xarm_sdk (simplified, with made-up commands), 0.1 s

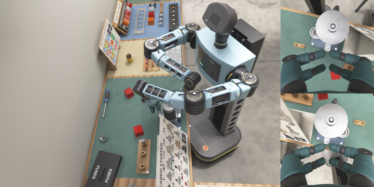R 323 40 979, 30 -9 -95, -29 -96 0, 7, tips 19 -11 109, 19 12 109, -19 11 109, -19 -12 109. L 449 -22 979, -30 9 -95, 30 95 -1, 7, tips 19 12 109, 19 -11 109, -19 -11 109, -19 12 109. Base. Camera 696 677 2124, -14 -59 -80, -89 42 -16
right.set_servo_cartesian([323.2, 39.9, 978.7, -180.0, -18.0, -17.1])
right.set_gripper_position(51)
right.move_thumb(18.6, -11.3, 108.9)
right.move_index(18.6, 11.7, 109.0)
right.move_middle(-18.6, 11.4, 108.6)
right.move_ring(-18.6, -11.5, 109.1)
left.set_servo_cartesian([449.2, -21.5, 978.8, -179.5, -18.4, 162.2])
left.set_gripper_position(52)
left.move_thumb(18.5, 11.6, 109.2)
left.move_index(18.6, -11.4, 108.9)
left.move_middle(-18.6, -11.2, 108.7)
left.move_ring(-18.6, 11.8, 109.2)
base.move(0.0, 0.0, 0.0)

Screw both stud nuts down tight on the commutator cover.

right.set_servo_cartesian([323.3, 39.8, 978.8, -179.9, -18.0, -17.2])
right.set_gripper_position(54)
right.move_thumb(18.6, -11.2, 108.9)
right.move_index(18.6, 12.2, 109.1)
right.move_middle(-18.6, 10.9, 108.3)
right.move_ring(-18.6, -11.5, 109.2)
left.set_servo_cartesian([449.5, -20.8, 977.4, -179.5, -18.2, 162.2])
left.set_gripper_position(51)
left.move_thumb(18.5, 11.4, 109.8)
left.move_index(18.6, -11.1, 109.0)
left.move_middle(-18.6, -11.1, 108.8)
left.move_ring(-18.6, 11.1, 108.7)
base.move(0.1, 0.0, 0.0)
